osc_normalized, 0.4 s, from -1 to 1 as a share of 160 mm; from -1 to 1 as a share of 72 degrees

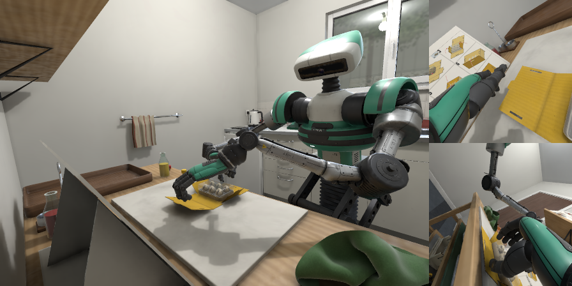R 479 -148 893, 36 66 -66, -31 75 58, 41, tips 15 19 124, 21 75 126, 4 75 125, -12 76 122, -27 78 109. L 678 7 912, 23 -11 -97, -89 38 -26, 0, tips 65 -96 80, 23 -81 105, 5 -80 110, -13 -78 106, -32 -69 91. Base. Camera 877 510 1162, -46 -87 -16, -88 48 -5

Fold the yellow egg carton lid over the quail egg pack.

[0.000, 0.000, 0.000, 0.000, 0.000, 0.000, -0.02, 0.000, 0.000, 0.000, 0.000, 0.000, 0.000, 0.000, 0.000, 0.000, 0.000, 0.000, 0.000, 0.000, 0.000, 0.000, 0.102, 0.044, -0.220, 0.000, 0.000, 0.000, 1.00, 0.000, 0.000, 0.000, 0.000, 0.000, 0.000, -0.003, -0.012, 0.002, 0.000, 0.000, 0.000, 0.000, 0.000, 0.000, 0.000, 0.000, 0.000]
